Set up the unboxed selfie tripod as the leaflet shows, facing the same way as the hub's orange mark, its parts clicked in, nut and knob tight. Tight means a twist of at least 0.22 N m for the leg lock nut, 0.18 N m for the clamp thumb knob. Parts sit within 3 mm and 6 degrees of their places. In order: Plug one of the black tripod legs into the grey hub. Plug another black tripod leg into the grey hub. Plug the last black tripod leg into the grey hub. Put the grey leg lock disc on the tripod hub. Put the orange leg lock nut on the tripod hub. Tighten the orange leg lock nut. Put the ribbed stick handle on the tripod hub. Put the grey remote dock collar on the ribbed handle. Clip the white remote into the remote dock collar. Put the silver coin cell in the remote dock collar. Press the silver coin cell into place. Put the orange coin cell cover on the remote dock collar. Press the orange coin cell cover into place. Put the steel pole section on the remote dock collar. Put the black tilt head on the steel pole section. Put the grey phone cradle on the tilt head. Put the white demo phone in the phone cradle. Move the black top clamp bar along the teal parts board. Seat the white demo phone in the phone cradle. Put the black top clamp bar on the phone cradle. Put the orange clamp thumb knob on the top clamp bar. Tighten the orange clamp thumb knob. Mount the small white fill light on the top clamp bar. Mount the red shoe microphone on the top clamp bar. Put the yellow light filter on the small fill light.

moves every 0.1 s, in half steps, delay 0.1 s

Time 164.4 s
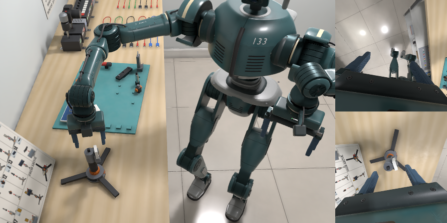C545 R432714414497600499597503523076e445657489 L576668379500600499415501553110e650626389

R498516500502492496500
R500506500
R500502500
hold
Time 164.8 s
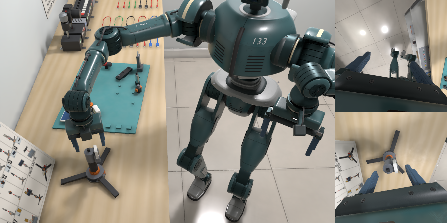C545 R432717414501600501596499529076e446659487 L576668379500600499415500553110e650626389

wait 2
R500508498
R498518498500502500500
R498530498500504500500e502506496
R498538498
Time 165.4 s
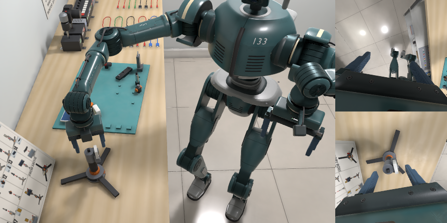C545 R432719414500600501596500528076e446660487 L576668379500600499415500553110e650626389

R498540498
R500538500
R500528500
R500518500
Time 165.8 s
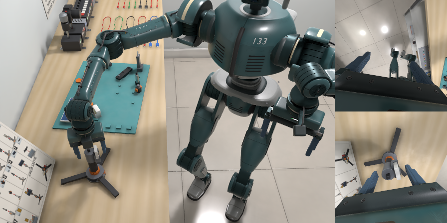C545 R432727413500600501596499527076e447662486 L576668379500600499415500553110e650626389

hold
hold
hold
R500500500498500500460
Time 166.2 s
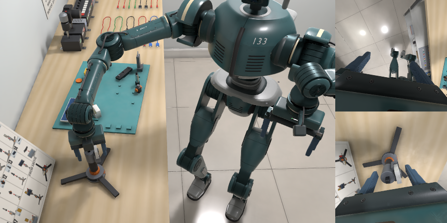C545 R432729413500600501596500527076e447664485 L576668379500600499415500553110e650626389

R500500500500500500460
R500500500500500500460
R500500500500500500460
R500500500500500500460
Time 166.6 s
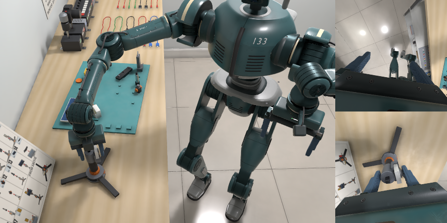C545 R432729413500600500596500527053e447664486 L576668379500600499415500553110e650626389

R500500500500500500460
R500500500500500500460
R500500500500500500460
R502500500500500500460
hold
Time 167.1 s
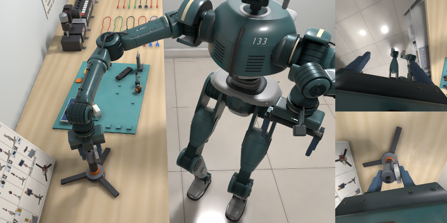C545 R432729413501600500596499527045e447664486 L576668379500600499415500553110e650626389

hold
hold
hold
hold
hold
hold
hold
hold
hold
hold
hold
hold
hold
hold
R500500500
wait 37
R500500500500502500518
hold
hold
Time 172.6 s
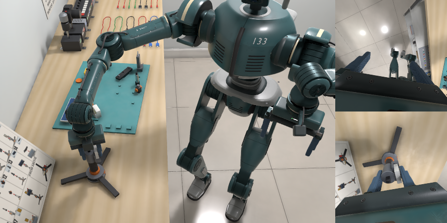C545 R432729413501600500596499527046e447664486 L576668379500600499415500553110e650626389

hold
hold
hold
R500498500
R500488500
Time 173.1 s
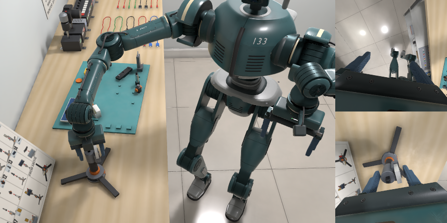C545 R432729413501600500597499526063e447664486 L576668379500600499415500553110e650626389

R500474500
R500458502
R498450510500500500479
R491456528502504500500
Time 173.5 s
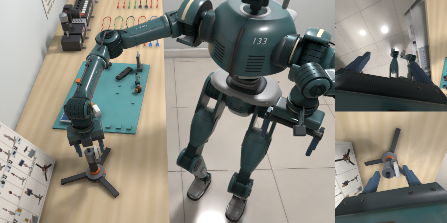C545 R432723414501600500597499526063e447662486 L576668379500600499415500553110e650626389

R482474553502510500500
R472498587504518498500e479488575
R465516611504522496500
R460524622504522496500
